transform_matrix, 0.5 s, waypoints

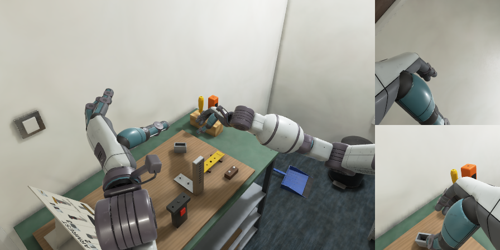R 789 -470 194, 68 28 -68, 39 -92 1, 59, tips 21 18 153, 30 98 154, 6 98 154. L 701 66 635, 14 -98 -11, -93 -9 -35, 119, tips 21 13 152, 30 -130 154, 6 -130 154. Camera 367 444 968, 37 -70 -61, -89 -45 -3
right matrix: 0.623 0.391 0.677 0.789 0.276 -0.920 0.278 -0.470 0.732 0.013 -0.682 0.194; gripper: 0.059; thumb: 0.021 0.018 0.153; index: 0.030 0.098 0.154; middle: 0.006 0.098 0.154
left matrix: -0.332 -0.933 0.141 0.701 -0.156 -0.093 -0.983 0.066 0.930 -0.349 -0.115 0.635; gripper: 0.119; thumb: 0.021 0.013 0.152; index: 0.030 -0.130 0.154; middle: 0.006 -0.130 0.154

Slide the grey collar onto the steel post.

right matrix: 0.649 0.404 0.645 0.845 0.285 -0.915 0.286 -0.458 0.706 -0.002 -0.708 0.099; thumb: 0.021 0.019 0.153
left matrix: -0.333 -0.932 0.141 0.701 -0.156 -0.093 -0.983 0.066 0.930 -0.349 -0.114 0.635
